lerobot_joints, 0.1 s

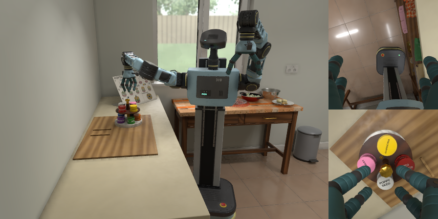R joints 110 23 63 116 65 98 57, 66 -558 258, 0 0 -100, 92 -39 0, 35, tips 19 -25 131, 19 26 131, -19 26 131, -19 -25 131. L joints 145 2 -139 41 -25 111 -64, 498 114 454, 0 0 -100, 0 -100 0, 112, tips 19 66 131, 19 -66 131, -19 -66 131, -19 66 131. Torso joints 642. Base. Camera 1590 -65 605, -94 -16 -30, -16 99 0
{"right_j1.pos": 109.5, "right_j2.pos": 22.8, "right_j3.pos": 62.8, "right_j4.pos": 116.5, "right_j5.pos": 65.3, "right_j6.pos": 98.4, "right_j7.pos": 57.3, "right_grip.pos": 32, "right_thumb_x.pos": 18.6, "right_thumb_y.pos": -25.5, "right_thumb_z.pos": 130.9, "right_index_x.pos": 18.6, "right_index_y.pos": 26.0, "right_index_z.pos": 130.8, "right_middle_x.pos": -18.6, "right_middle_y.pos": 25.9, "right_middle_z.pos": 130.9, "right_ring_x.pos": -18.6, "right_ring_y.pos": -25.4, "right_ring_z.pos": 130.8, "left_j1.pos": 145.4, "left_j2.pos": 1.7, "left_j3.pos": -138.6, "left_j4.pos": 40.9, "left_j5.pos": -25.0, "left_j6.pos": 110.7, "left_j7.pos": -64.0, "left_grip.pos": 100, "left_thumb_x.pos": 18.6, "left_thumb_y.pos": 66.1, "left_thumb_z.pos": 131.0, "left_index_x.pos": 18.6, "left_index_y.pos": -66.1, "left_index_z.pos": 131.0, "left_middle_x.pos": -18.6, "left_middle_y.pos": -66.1, "left_middle_z.pos": 131.0, "left_ring_x.pos": -18.6, "left_ring_y.pos": 66.1, "left_ring_z.pos": 131.0, "t1.pos": 641.9, "forward.pos": 0.0, "left.pos": 0.0, "turn_left.pos": 0.0}

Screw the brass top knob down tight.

{"right_j1.pos": 111.4, "right_j2.pos": 20.3, "right_j3.pos": 59.6, "right_j4.pos": 117.9, "right_j5.pos": 61.4, "right_j6.pos": 99.3, "right_j7.pos": 56.7, "right_grip.pos": 32, "right_thumb_x.pos": 18.2, "right_thumb_y.pos": -26.0, "right_thumb_z.pos": 130.9, "right_index_x.pos": 18.6, "right_index_y.pos": 26.6, "right_index_z.pos": 130.5, "right_middle_x.pos": -18.6, "right_middle_y.pos": 25.9, "right_middle_z.pos": 130.9, "right_ring_x.pos": -18.6, "right_ring_y.pos": -25.2, "right_ring_z.pos": 130.8, "left_j1.pos": 145.3, "left_j2.pos": 1.6, "left_j3.pos": -138.5, "left_j4.pos": 40.6, "left_j5.pos": -25.0, "left_j6.pos": 110.8, "left_j7.pos": -64.0, "left_grip.pos": 100, "left_thumb_x.pos": 18.6, "left_thumb_y.pos": 66.1, "left_thumb_z.pos": 131.0, "left_index_x.pos": 18.6, "left_index_y.pos": -66.1, "left_index_z.pos": 131.0, "left_middle_x.pos": -18.6, "left_middle_y.pos": -66.1, "left_middle_z.pos": 131.0, "left_ring_x.pos": -18.6, "left_ring_y.pos": 66.1, "left_ring_z.pos": 131.0, "t1.pos": 641.7, "forward.pos": -0.2, "left.pos": 0.0, "turn_left.pos": 0.0}
